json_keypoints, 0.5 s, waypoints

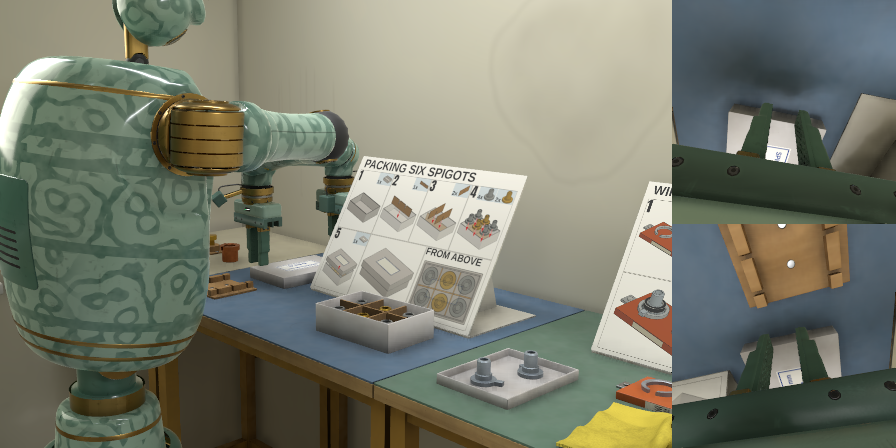R 403 151 57, 0 0 -100, -4 100 0, 26. L 623 159 58, 0 -1 -100, 4 -100 1, 26. Base. Camera -530 -1343 471, 59 78 -19, 80 -61 0
{"right": {"points": [403.2, 151.3, 177.4, 403.8, 127.9, 57.5, 402.1, 173.9, 57.3]}, "left": {"points": [622.4, 160.0, 177.5, 623.7, 136.4, 57.7, 622.0, 182.0, 57.4]}, "base": [0.0, 0.0, 0.000]}

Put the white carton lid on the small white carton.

{"right": {"points": [412.2, 150.2, 137.6, 412.9, 126.9, 17.7, 410.8, 172.8, 17.5]}, "left": {"points": [610.7, 160.8, 137.2, 612.1, 137.3, 17.4, 610.1, 182.8, 17.1]}, "base": [0.0, 0.2, 0.000]}
